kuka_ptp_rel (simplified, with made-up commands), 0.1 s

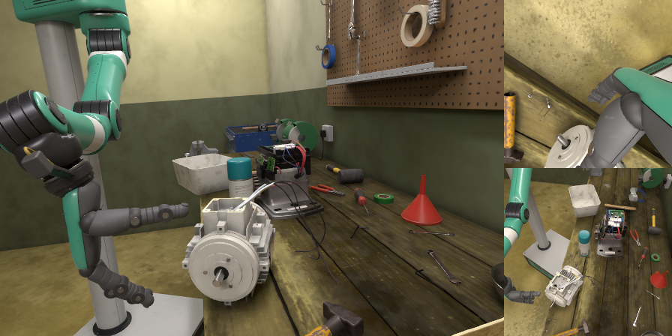R joints 60 51 47 23 -102 95, 557 -558 975, 73 46 -50, -47 -19 -86, 119, tips 16 -30 145, 30 126 155, 5 134 154. Camera 833 -941 1214, -28 94 -22, 96 27 -7

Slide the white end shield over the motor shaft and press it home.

END
